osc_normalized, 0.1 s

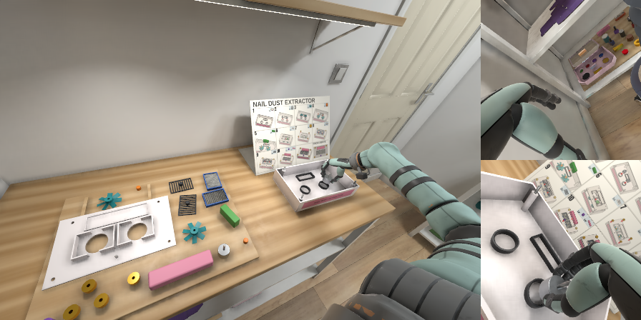R 327 -679 856, 0 1 -100, 100 -1 0, 24, tips 12 21 104, 17 57 105, 3 58 105. L 70 331 469, 0 0 -100, -100 0 0, 81, tips 13 10 103, 18 -89 104, 3 -89 105. Base. Head -37 31. Camera 160 -56 1324, 58 -51 -63, -59 -80 11

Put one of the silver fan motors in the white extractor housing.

[0.000, 0.000, 0.000, 0.000, 0.000, 0.000, 0.77, 0.000, 0.000, 0.000, 0.000, 0.000, 0.000, 0.000, 0.000, 0.000, 0.000, 0.000, 0.000, 0.000, 0.000, 0.000, -1.00, 0.000, 0.000, 0.000, 0.000, 0.000, 0.000, 0.000, 0.000, 0.000, 0.000, 0.000, 0.000, 0.000, 0.000]
